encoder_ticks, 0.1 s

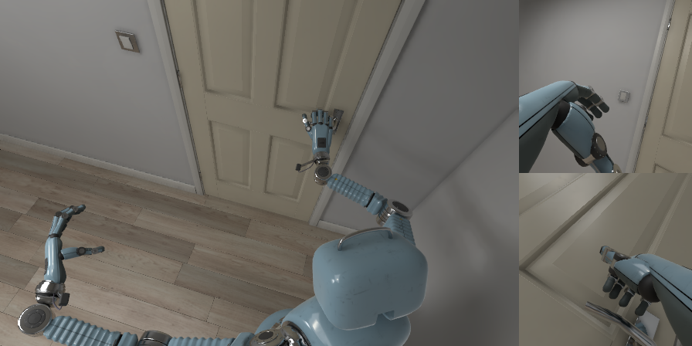R joints 35 53 -33 87 -47 -57 100, 706 -408 1026, 71 -40 -58, 51 -27 82, 0, tips 66 133 67, 24 124 113, 5 130 121, -14 121 114, -34 106 97. L joints 37 55 35 49 104 -77 -18, 595 487 1121, 26 -85 -46, -91 -6 -41, 108, tips 16 -23 126, 25 -155 127, 7 -155 127, -11 -156 122, -28 -156 103. Torso joints 377. Camera 65 259 1952, 47 -30 -83, -49 -87 4
2448,2648,1676,3041,1517,1399,3180,0,66,133,67,24,124,113,5,130,121,-14,121,114,-34,106,97,2473,2676,2450,2605,3234,1170,1839,108,16,-23,126,25,-155,127,7,-155,127,-11,-156,122,-28,-156,103,377

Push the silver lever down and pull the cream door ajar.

2466,2621,1667,2962,1475,1433,3228,0,66,133,67,24,115,110,5,120,117,-13,112,112,-33,98,94,2474,2676,2450,2604,3234,1169,1838,108,16,-23,126,25,-155,127,7,-155,127,-11,-156,122,-28,-156,103,377
